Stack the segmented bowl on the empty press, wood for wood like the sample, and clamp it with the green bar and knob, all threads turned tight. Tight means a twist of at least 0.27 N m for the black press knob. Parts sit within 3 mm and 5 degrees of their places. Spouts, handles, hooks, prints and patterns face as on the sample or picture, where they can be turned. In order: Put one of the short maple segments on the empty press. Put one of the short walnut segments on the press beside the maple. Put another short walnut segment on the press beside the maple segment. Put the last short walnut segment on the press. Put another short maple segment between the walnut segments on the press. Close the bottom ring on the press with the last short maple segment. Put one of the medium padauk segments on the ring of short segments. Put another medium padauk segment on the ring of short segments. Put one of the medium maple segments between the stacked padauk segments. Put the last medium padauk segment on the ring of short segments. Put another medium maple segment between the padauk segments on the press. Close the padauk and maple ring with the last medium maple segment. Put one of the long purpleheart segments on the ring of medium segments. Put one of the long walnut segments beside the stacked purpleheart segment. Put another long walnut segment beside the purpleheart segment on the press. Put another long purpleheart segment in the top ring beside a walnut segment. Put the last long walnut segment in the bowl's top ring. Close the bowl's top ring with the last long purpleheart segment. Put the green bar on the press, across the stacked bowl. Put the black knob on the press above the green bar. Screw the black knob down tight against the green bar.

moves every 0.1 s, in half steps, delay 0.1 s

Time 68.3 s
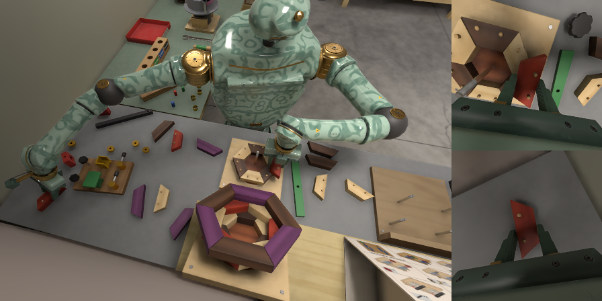C560 R335690317460588475418477552038e399633389 L547678341500600501598500478036e618625348

L502526500
L502526500
L502528500
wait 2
L502514500500500500513
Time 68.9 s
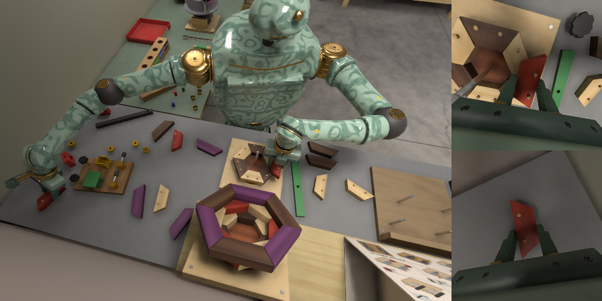C560 R335690317460588475417477552038e399633389 L547678341500600501598500478036e618625348

L502502500
L500492500498500500500
L498486502
L500480502
